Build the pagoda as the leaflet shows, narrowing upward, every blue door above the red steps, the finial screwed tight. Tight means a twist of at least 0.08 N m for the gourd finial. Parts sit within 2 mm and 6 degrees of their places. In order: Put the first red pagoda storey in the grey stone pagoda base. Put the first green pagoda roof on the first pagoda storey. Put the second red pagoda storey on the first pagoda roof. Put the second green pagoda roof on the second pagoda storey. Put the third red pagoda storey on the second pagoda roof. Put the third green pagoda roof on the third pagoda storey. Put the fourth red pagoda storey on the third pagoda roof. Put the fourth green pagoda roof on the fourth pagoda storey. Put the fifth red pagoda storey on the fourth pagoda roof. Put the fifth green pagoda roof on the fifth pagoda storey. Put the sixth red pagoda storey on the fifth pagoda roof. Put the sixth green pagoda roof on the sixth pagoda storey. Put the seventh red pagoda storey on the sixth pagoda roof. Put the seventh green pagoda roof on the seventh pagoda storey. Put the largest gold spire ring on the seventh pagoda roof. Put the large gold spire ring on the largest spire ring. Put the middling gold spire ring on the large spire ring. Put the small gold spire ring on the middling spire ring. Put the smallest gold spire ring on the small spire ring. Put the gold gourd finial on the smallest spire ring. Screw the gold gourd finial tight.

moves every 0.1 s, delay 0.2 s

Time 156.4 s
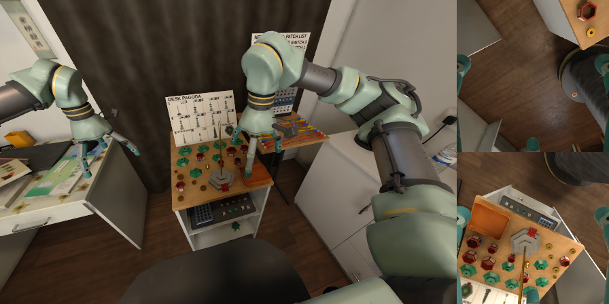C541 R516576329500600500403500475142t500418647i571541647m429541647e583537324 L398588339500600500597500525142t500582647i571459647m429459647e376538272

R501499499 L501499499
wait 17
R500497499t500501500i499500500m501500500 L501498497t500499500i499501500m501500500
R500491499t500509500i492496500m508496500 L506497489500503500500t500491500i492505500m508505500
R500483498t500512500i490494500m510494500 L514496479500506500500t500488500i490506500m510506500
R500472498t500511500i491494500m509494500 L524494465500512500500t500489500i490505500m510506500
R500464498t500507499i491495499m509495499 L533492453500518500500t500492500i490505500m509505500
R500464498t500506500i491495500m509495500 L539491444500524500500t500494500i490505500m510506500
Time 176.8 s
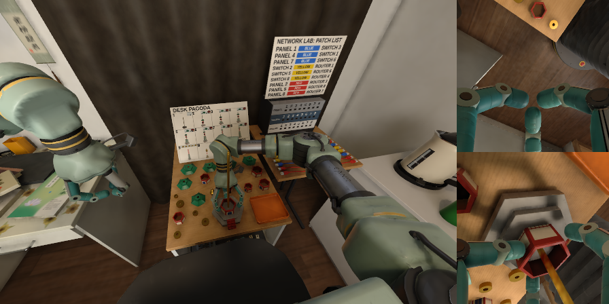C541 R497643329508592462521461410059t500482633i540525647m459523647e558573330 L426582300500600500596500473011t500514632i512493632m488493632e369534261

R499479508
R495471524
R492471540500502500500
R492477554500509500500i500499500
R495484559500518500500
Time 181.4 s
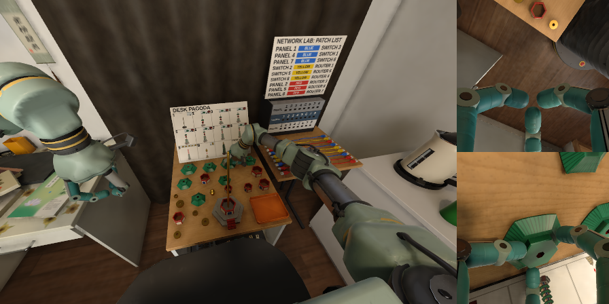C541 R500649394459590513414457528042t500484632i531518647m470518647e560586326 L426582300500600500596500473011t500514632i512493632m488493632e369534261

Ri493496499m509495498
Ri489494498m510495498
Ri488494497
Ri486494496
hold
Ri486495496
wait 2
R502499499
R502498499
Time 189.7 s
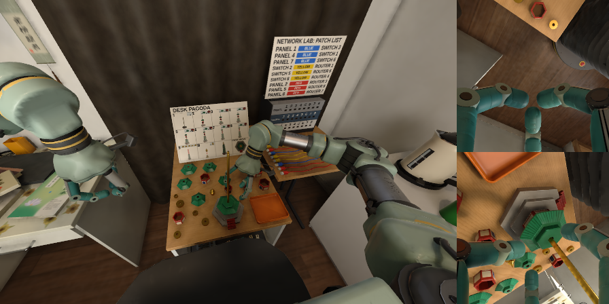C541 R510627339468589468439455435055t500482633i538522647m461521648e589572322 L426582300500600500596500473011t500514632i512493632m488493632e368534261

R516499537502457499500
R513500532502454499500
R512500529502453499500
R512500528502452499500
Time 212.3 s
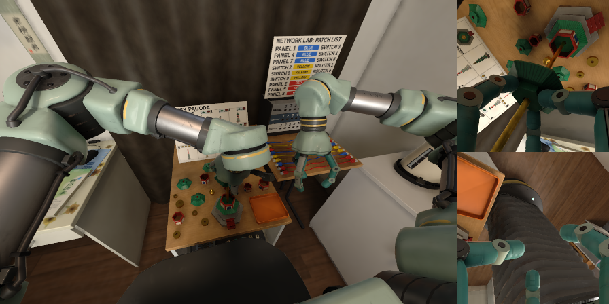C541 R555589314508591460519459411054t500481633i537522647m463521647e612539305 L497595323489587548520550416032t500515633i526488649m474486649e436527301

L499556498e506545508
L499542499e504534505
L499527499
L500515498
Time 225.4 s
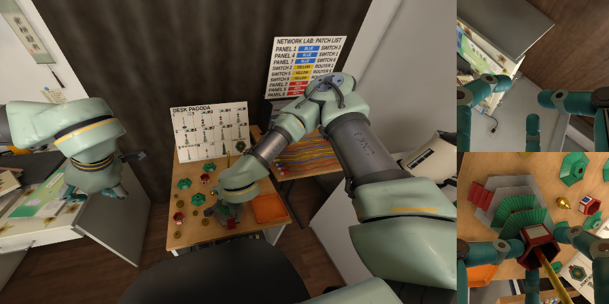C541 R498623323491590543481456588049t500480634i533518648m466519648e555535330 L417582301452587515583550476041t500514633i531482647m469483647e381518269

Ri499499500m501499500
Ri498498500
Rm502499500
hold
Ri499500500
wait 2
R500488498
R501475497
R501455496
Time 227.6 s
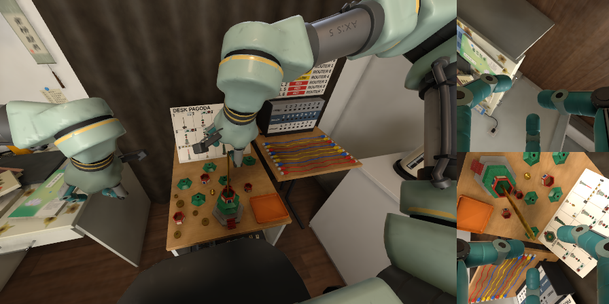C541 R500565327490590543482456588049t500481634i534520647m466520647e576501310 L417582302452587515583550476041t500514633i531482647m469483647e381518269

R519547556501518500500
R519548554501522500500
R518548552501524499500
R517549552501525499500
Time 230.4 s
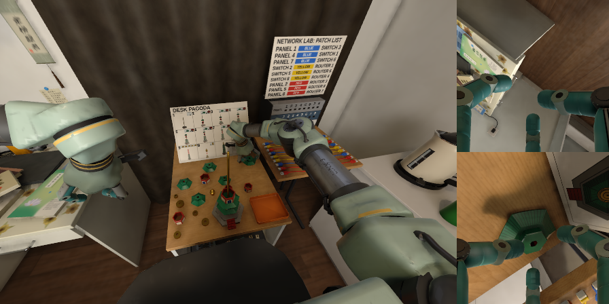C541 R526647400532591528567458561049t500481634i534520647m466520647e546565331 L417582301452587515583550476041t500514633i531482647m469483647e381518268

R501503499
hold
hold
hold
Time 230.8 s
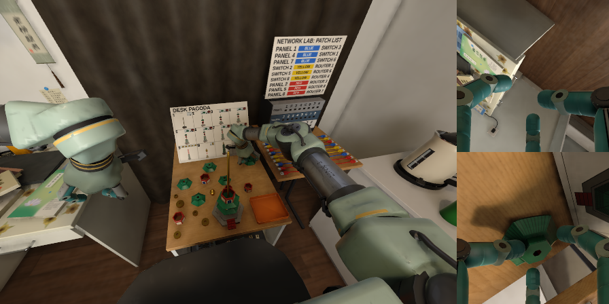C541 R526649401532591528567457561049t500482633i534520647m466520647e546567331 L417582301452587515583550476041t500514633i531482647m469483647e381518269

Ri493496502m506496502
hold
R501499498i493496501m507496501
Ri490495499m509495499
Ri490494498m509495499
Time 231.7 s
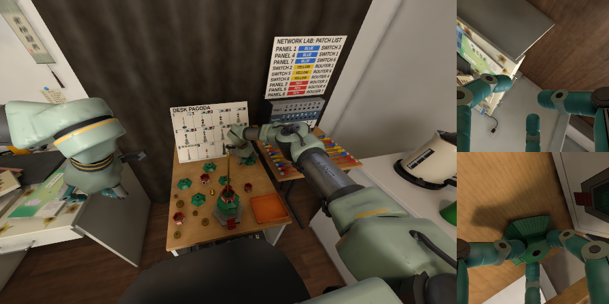C541 R526649401532590529567457561031t500481634i522512648m477512648e546567331 L417582301452587515583550476041t500514633i531482647m469483647e381518269

hold
R500499498
R500498498
R500497498
R500496498
R500492498
R500487497
R499473494
R497459488
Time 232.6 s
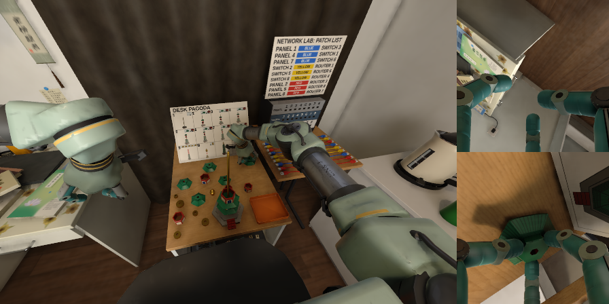C541 R526648400532591528567457561030t500480634i521511648m478511648e546565331 L417582301452587515583550476041t500514633i531482647m469483647e381518268

R493444478501501500500
R488437467500504500500e516453499
R485436460500513500500
R483439458500523500500
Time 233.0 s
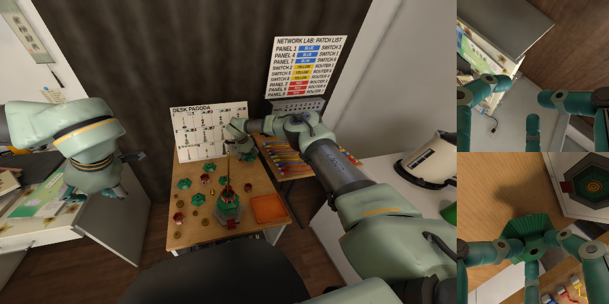C541 R525637397532590529567457560030t500480634i521510648m478511648e551556332 L417582301452587515583550476041t500514633i531482647m469483647e381518268

R483443460500532499500
R482446461499537499500 L500499500
R482448462499540499500
R483450462500542500500
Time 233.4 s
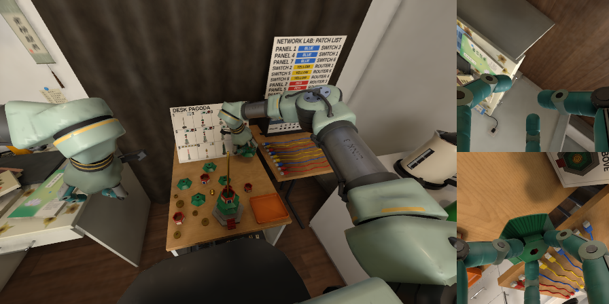C541 R519614383538590521580457541030t500480634i521510648m478511648e549537330 L417582301452587515583550476041t500514633i531482647m469483647e381518269

R484453463500543499500
R485454464500544499500
R486455464499544499500
R486455464499544500500
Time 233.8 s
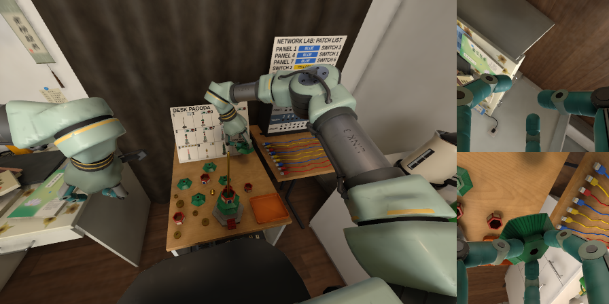C541 R514600371543590503590457504030t500480634i521510648m478511648e544530328 L418582301452587515583550476041t500514633i531482647m469483647e381518268

R487456464499543500500
R487456463499543499500
R488456462499543499500
R488455460499542499500
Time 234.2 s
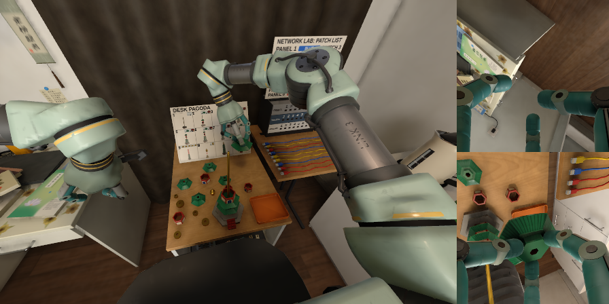C541 R509585359540590481580456460030t500480634i521510648m478511648e540523325 L418582301452587515583550476041t500514633i531482647m469483647e381518269

R487455458499541500500e520489496
R486456455499539500500e525494498
R485463451499536500500
R485473451499530499500
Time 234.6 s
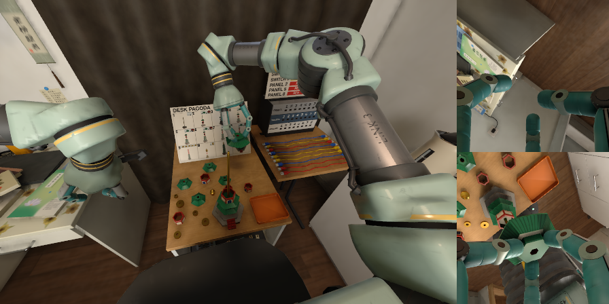C541 R503568344524589462547455424030t500480634i521510648m478511648e547516323 L418582301452587515583550476041t500514633i531482647m469483647e381518269

R488491459499521499500
R491505472499512500500
R496510485
hold
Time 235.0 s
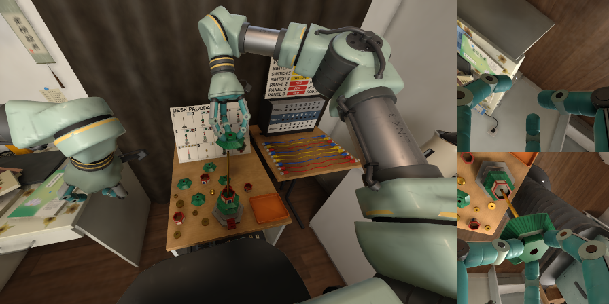C541 R498560329511589456519455413030t500480634i521510648m478511648e554520325 L417582301452587515583550476041t500514633i531482647m469483647e381518269

hold
R500499498
hold
hold
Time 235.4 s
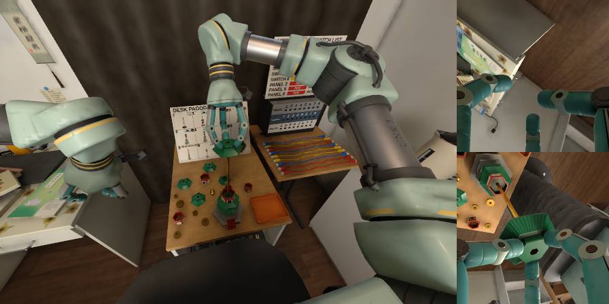C541 R497563326509589455517454413030t500480634i521510648m478511648e556522325 L417582301452587515583550476041t500514633i531482647m469483647e381518268

R501501498499500499500
R501503498
R501506498
R501508498499500499500
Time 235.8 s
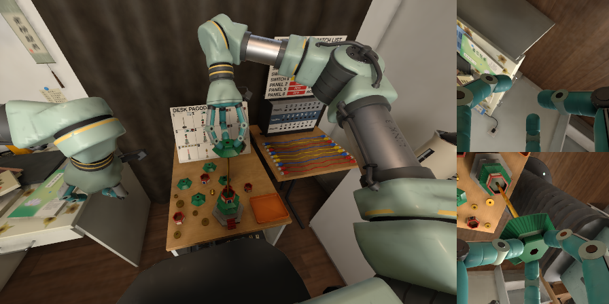C541 R497563326510588454517453413030t500480634i521510648m478511648e555522326 L417582301452587515583550476041t500514633i531482647m469483647e381518269

R501511498
R501514498
R501521498
R501529498
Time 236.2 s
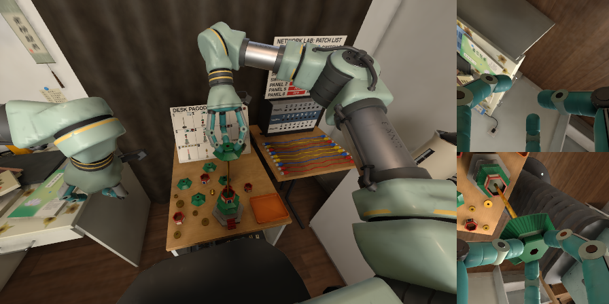C541 R497567326511588453516452414030t500480634i521510648m478511648e555525327 L417582301452587515583550476041t500514633i531482647m469483647e381518269

R501542498
R501552499
R501560499
R501562499
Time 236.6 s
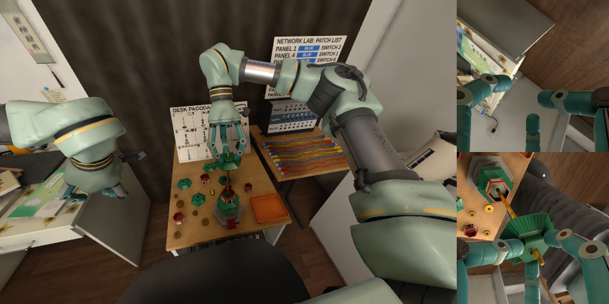C541 R497577326511588454516452414030t500480634i521510648m478511648e556531328 L417582301452587515583550476041t500514633i531482647m469483647e381518269

R501563499
R501561499
R501555498e499541503
R500547498
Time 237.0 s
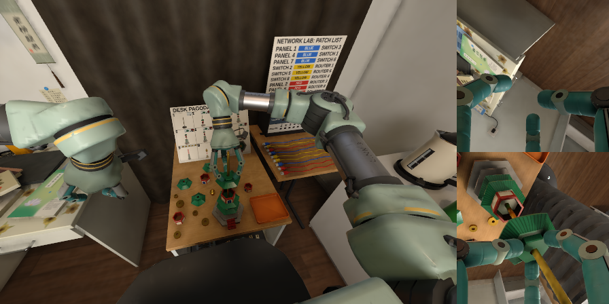C541 R497601326511588453516452414030t500480634i521510648m478511648e558549331 L417582301452587515583550476041t500514633i531482647m469483647e381518268

R500533498
R500521499
R500512499
R501508499
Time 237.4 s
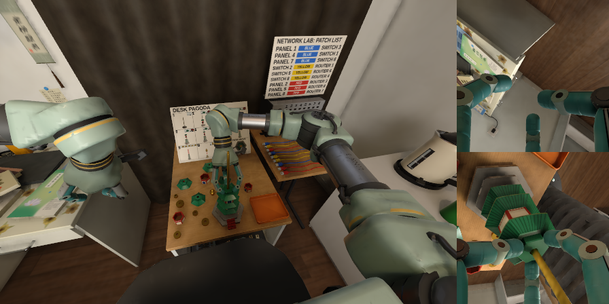C541 R497615326511588453516452414030t500480634i521510648m478511648e558558331 L417582301452587515583550476041t500514633i531482647m469483647e381518268

hold
hold
hold
Ri508505500m492505500
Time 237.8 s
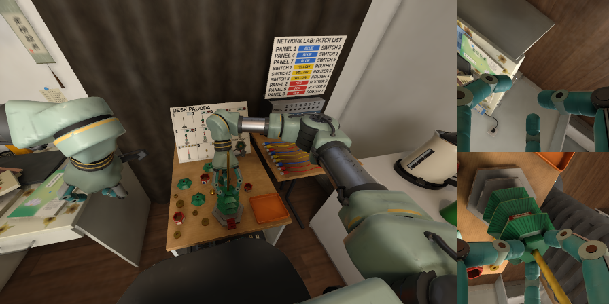C541 R497617326510588454516452414029t500481633i521510648m478511648e558560332 L417582301452587515583550476041t500514633i531482647m469483647e381518269

Ri507504500m493504500
Ri507504499m493504499
Ri508504500m492504500
Ri505502500m495502500
Ri502501501m498501501
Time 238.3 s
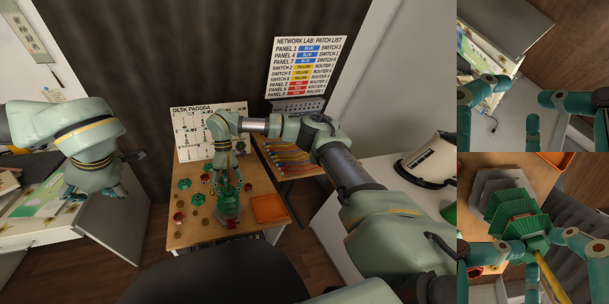C541 R497617326510588454516453414039t500482633i528515648m472516648e558560331 L417582301452587515583550476041t500514633i531482647m469483647e381518268

hold
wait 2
R500489502
R498478509
R494471528
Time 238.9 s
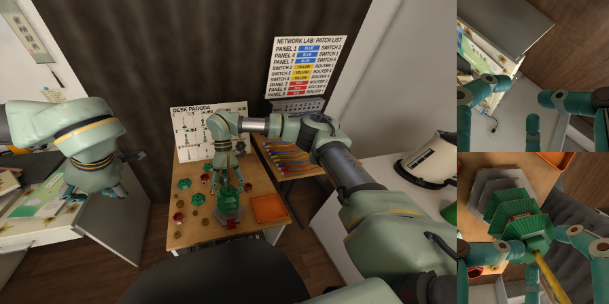C541 R497617326510588454516453414044t500482633i531516649m468517649e558560331 L417582301452587515583550476041t500514633i531482647m469483647e381518268

R489475545500502500500i500501499m500501499
R483491557501511500500i501502499
R479508557501523500500i501502499m499501499
R478521550502535500500i501502499m499501499
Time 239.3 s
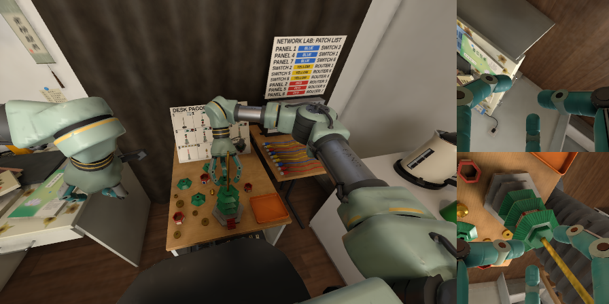C541 R494609339509588453514452413045t500481634i531517648m469518648e550551332 L417582301452587515583550476041t500514633i531482647m469483647e381518269

R478527541502543501500
R478527533502547501500
R477527529502548501500
R475527527501549500500
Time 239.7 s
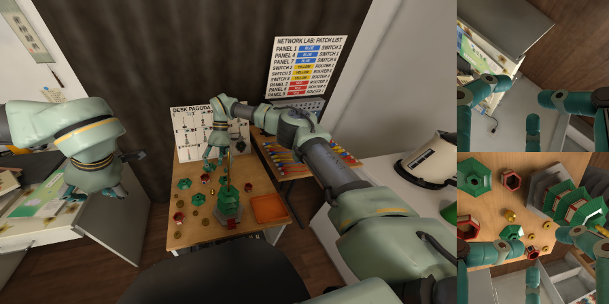C541 R486615353491588454481453414046t500481634i532519647m468519647e543556331 L418582301452587515583550476041t500514633i531482647m469483647e381518268

R474529525501549500500
R476534521501547500500
R480539516502542500500
R488539509502533500500
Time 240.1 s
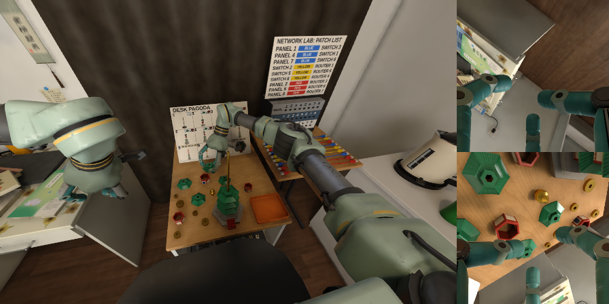C541 R476627364467589469433454441047t500481634i532519647m468519647e544570331 L418582301452587515583550476041t500514633i531482647m469483647e381518268

R494534504501523500500
R499522500
R500510499500505501500
hold
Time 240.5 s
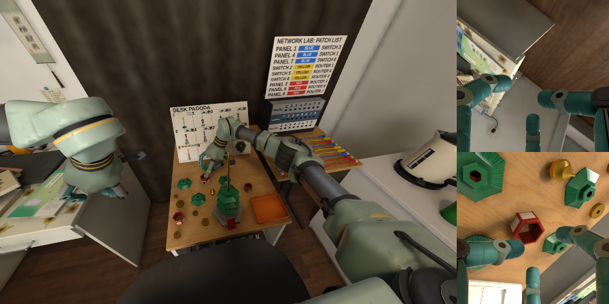C541 R472639367459589481418455464047t500481634i532519647m468519647e547580329 L417582301452587515583550476041t500514633i531482647m469483647e381518268

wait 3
R501499498
hold
R502499498
hold
hold
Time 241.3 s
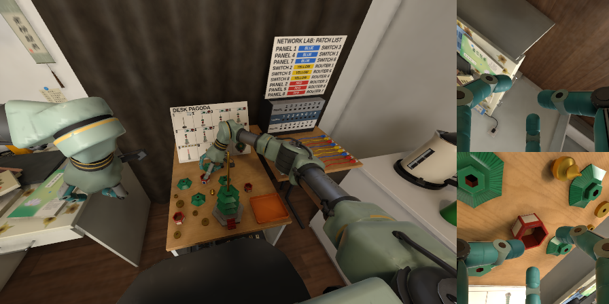C541 R472640367458589482418455465047t500481634i532519647m468519647e547581328 L417582301452587515583550476041t500514633i531482647m469483647e381518268

hold
R499503498
R498509498500501501500
R496516497
R496519497
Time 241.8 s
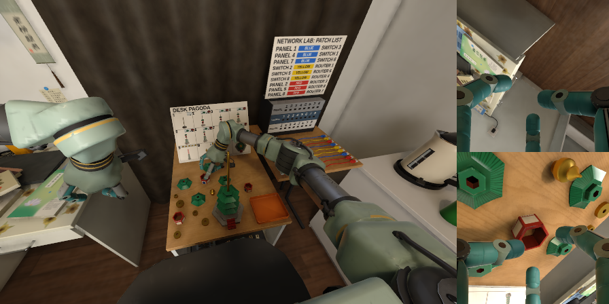C541 R472640367458589482418455465047t500481634i532519647m468519647e547582328 L417582301452587515583550476041t500514633i531482647m469483647e381518268

R496518497
R497514497
R499508498
hold
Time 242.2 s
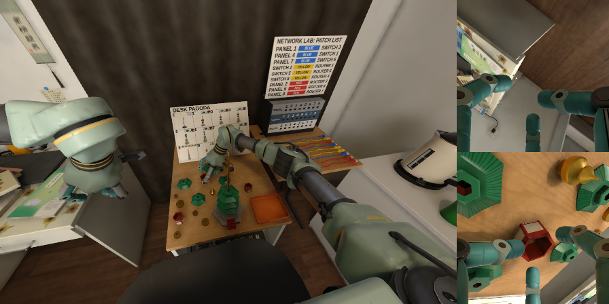C541 R471647367457589482418454466047t500481634i532519647m468519647e545585327 L417582301452587515583550476041t500514633i531482647m469483647e381518268

hold
hold
Ri494496500m506497500
hold
Ri494496500m506497500
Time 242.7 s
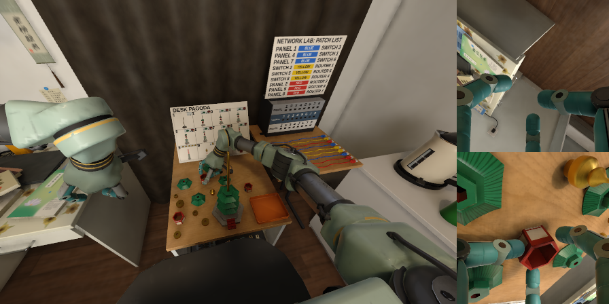C541 R471649367458589482418454466047t500481634i532519647m468519647e545586327 L417582301452587515583550476041t500514633i531482647m469483647e381518268

Ri494497500m506496500
Ri493497499m506496499
Ri492496498m508496498
Ri490496497m509496497
Ri490497497m510497497
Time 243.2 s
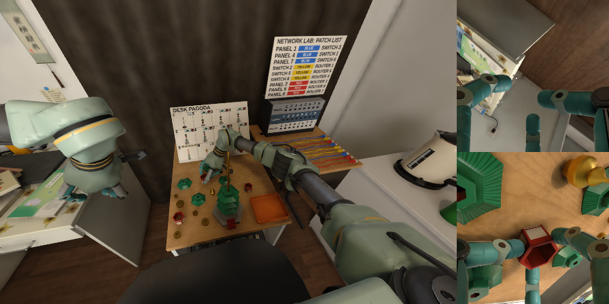C541 R471648367457589482418454466039t500481634i528515648m472515648e545586327 L417582301452587515583550476041t500514633i531482647m469483647e381518269

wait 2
R501493499
R501485498e500497501
R502468496
R505453493
R509438487
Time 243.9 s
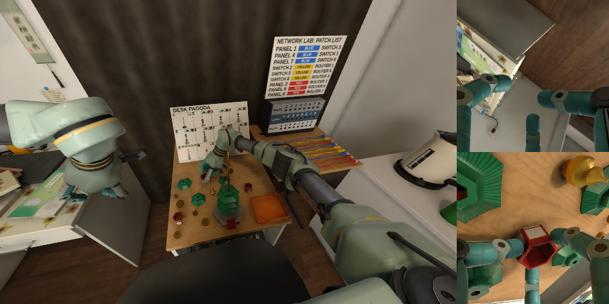C541 R471646367458589482418454466039t500480634i527515648m472515647e546585327 L417582301452587515583550476041t500514633i531482647m469483647e381518268

R513430481500498500500
R516426476500496500500
R518426474500494500500
R519427472500492500500
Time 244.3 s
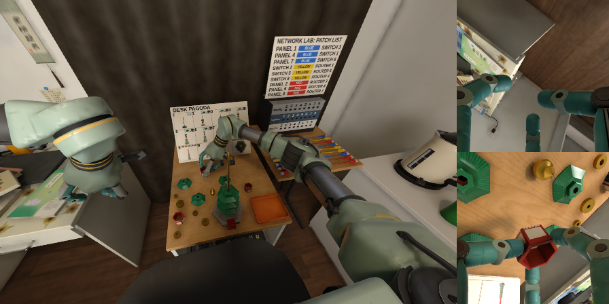C541 R473626362458589483418454465039t500480634i527515648m472515647e556574330 L417582301452587515583550476041t500514633i531482647m469483647e381518268

R519427471499490500500
R520427470499489500500
R520427470499489500500
R521428470499489500500
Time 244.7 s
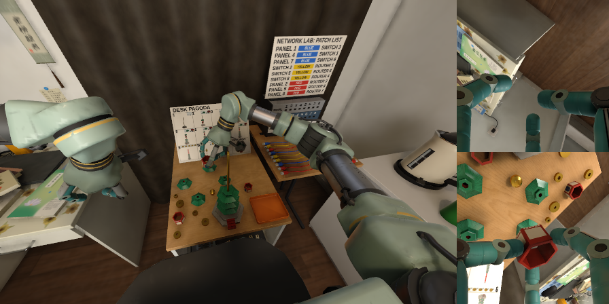C541 R480602354460589479422455458039t500480634i527515648m472515647e564561331 L417582301452587515583550476041t500514633i531482647m469483647e381518268

R521428469499489500500
R522430467499489500500
R523433464500489500500
R526444461500491500500
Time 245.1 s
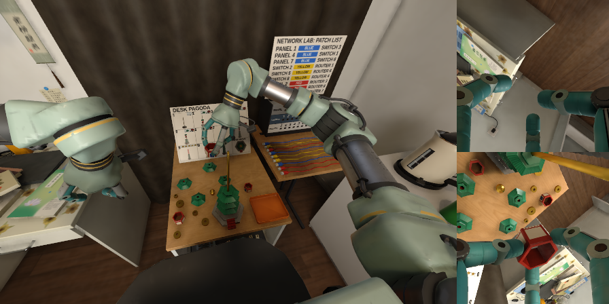C541 R486581345462589475427454450039t500480634i527515648m472515647e568550330 L417582301452587515583550476041t500514633i531482647m469483647e381518268

R528459459500493500500
R524483466499495500500
R517502476e516512497
R508509488
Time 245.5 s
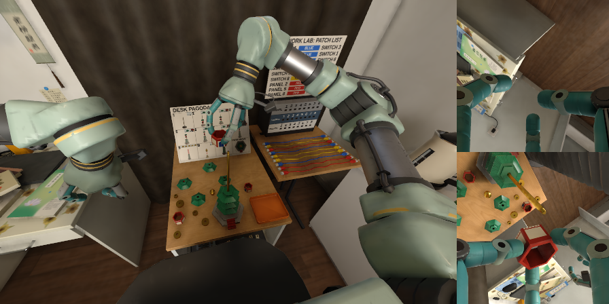C541 R496560331465589471433455441039t500480634i527515648m472515647e577538326 L417582301452587515583550476041t500514633i531482647m469483647e381518269

hold
R500501498
hold
hold
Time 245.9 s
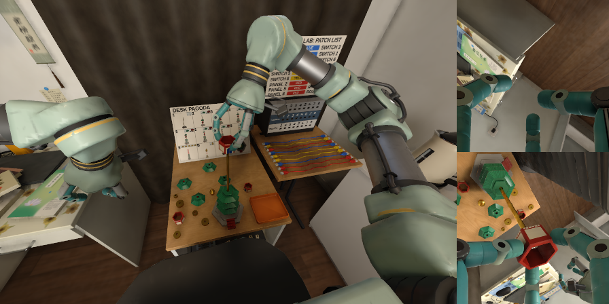C541 R499562327466589469434454441039t500480634i527515648m472515647e579541326 L417582301452587515583550476041t500514633i531482647m469483647e381518268

R500508498
R500519499
R500537499
R500550499500499500500
